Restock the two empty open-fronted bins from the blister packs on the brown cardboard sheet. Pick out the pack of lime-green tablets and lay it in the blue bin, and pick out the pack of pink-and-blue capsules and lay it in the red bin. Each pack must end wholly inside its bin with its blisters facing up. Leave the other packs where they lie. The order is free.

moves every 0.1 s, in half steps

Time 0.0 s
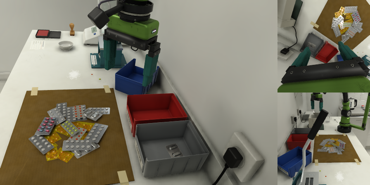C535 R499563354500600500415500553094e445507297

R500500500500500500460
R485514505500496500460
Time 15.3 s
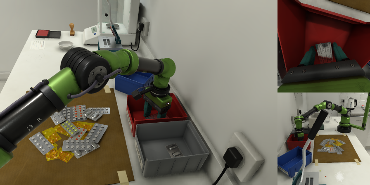C535 R527634394500600500440500580060e478553338

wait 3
R500500498500500500497
R500500500500500500496
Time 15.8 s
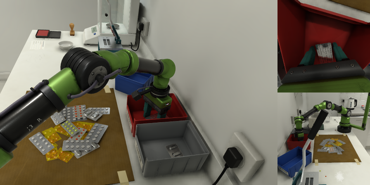C535 R527635394500600500440500580060e478553338

R500500500
hold
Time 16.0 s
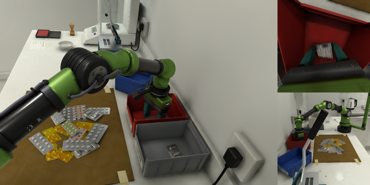C535 R527635394500600500440500580056e478553338

hold
R500500500500500500497
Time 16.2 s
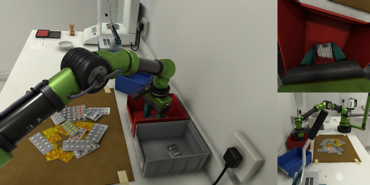C535 R527635394500600500440500580053e478553338

hold
R500500500500500500497
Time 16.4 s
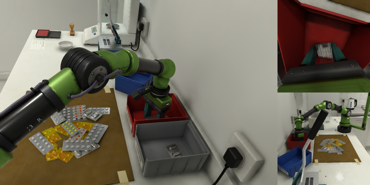C535 R527635394500600500440500580050e478553338

hold
R500500500500500500497
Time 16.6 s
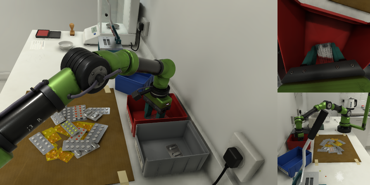C535 R527635394500600500440500580048e478553338

hold
hold
R502500500500504500500
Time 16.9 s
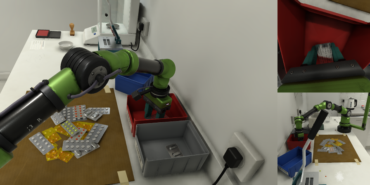C535 R527635394500600500440500580048e478553338

R504498501500510500500
R506498501500520500500
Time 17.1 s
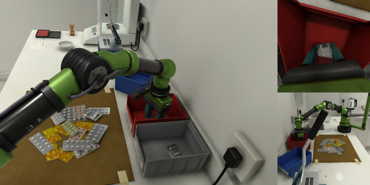C535 R527635394500600500442500582048e478553339

R508498503500530500500
R508500503500538500500
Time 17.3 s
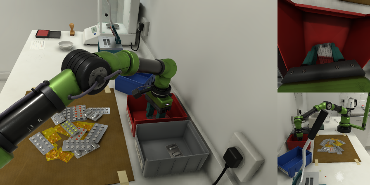C535 R528634394500600500451500587048e478554339

R509502504500540500500
R508502503500534500500
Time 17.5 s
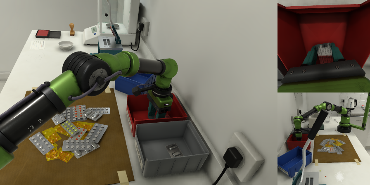C535 R529635395500600500465500594048e478556340

R506502503500524500500
R504502501500514500500
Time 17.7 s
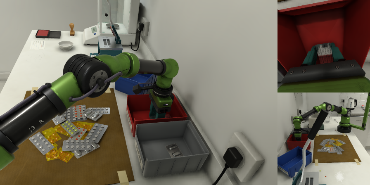C535 R530635395500600500474500597048e479557340

R502500500500506500500
hold
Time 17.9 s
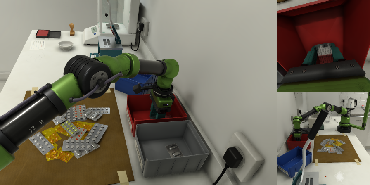C535 R530635395500600500477500597048e479557340

hold
R500500500500500500512
hold
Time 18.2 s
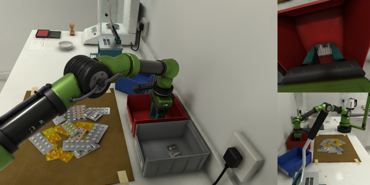C535 R530635395500600500477500597048e479558340

hold
hold
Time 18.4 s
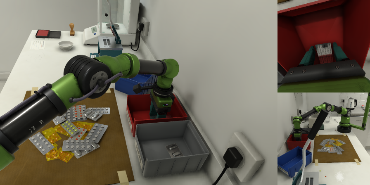C535 R530635395500600500477500597060e479558340

R502498500501500492500
R504496501506500479500
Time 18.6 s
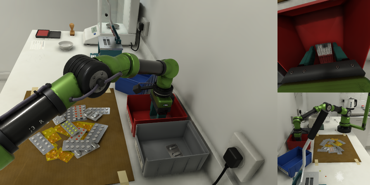C535 R530635395502600500477500597060e478556340

R504494501508500465500
R504492501510500455500
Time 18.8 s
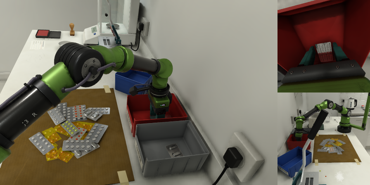C535 R531634395514599503477500597060e473549340

R504492501511500449500
R504492501512500445500
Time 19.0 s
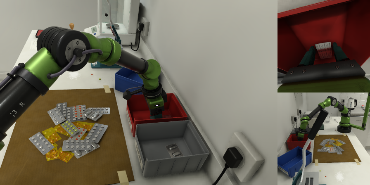C535 R531633395532594507478500597060e466542341

R504494501514500448500
R502496502513500452500
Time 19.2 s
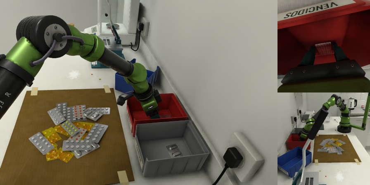C535 R531633395550586511477500597060e456540344

R502498502510500459500
R502500502507500471500
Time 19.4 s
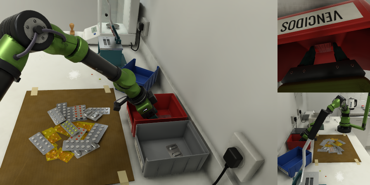C535 R531633395563577514477500597060e446542349

R502500500505500483500
R500500500501500492500
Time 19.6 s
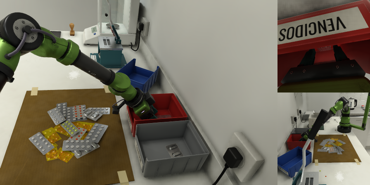C535 R532632395568572516477500597060e441545351

hold
hold
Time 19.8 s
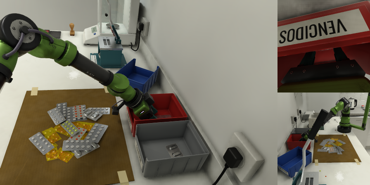C535 R532632395569571516477500597060e440546351

hold
R500502500500500500497
R500502500500500500496
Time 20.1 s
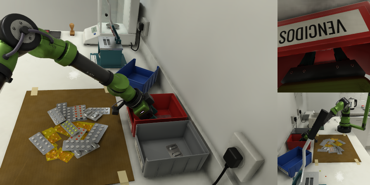C535 R532633395569571516477500597060e440546351

hold
R500500500500500500497
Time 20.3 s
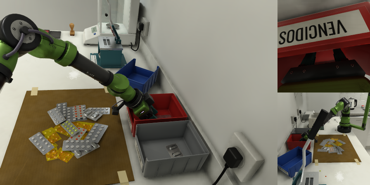C535 R532633395569571516477500597056e440546352

hold
R500500500500500500497
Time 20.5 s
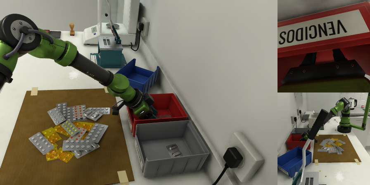C535 R532633395569571516477500597053e440546352

hold
R500500500500500500497
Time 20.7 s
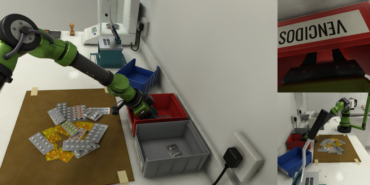C535 R532633395569571516477500597050e440546352

hold
hold
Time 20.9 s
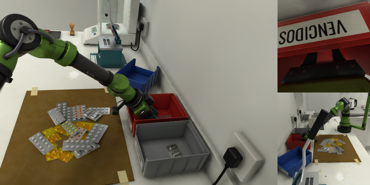C535 R532633395569571516477500597048e440546352

R498492500
R496480499
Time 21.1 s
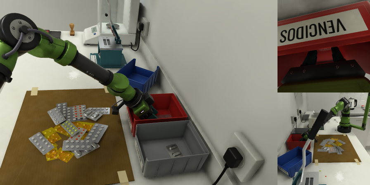C535 R531632395569571516477500597048e440545351

R492464499
R486450497
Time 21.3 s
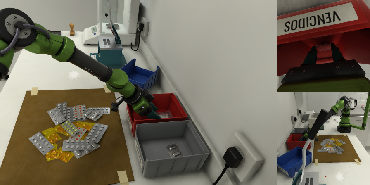C535 R530627395569571516477500597048e439543350

R485444495
R487444496
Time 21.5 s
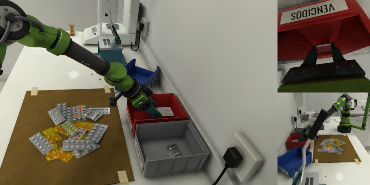C535 R529621395569571516477500597048e437538347

R491460496
R496480499
